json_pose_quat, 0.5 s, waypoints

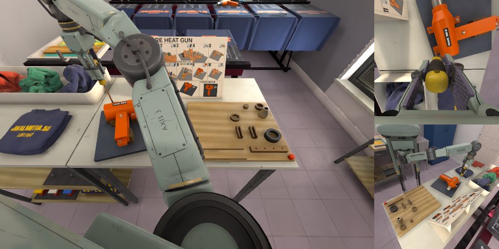R 602 528 230, 1 -5 -100, -95 -32 1, 30. Base. Head 20 50. Camera 229 26 536, 60 22 -77, 34 -94 0
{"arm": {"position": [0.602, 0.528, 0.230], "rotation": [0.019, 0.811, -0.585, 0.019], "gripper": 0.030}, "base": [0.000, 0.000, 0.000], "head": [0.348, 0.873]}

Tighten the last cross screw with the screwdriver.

{"arm": {"position": [0.602, 0.530, 0.237], "rotation": [0.012, 0.959, -0.280, 0.025], "gripper": 0.022}, "head": [0.360, 0.868]}
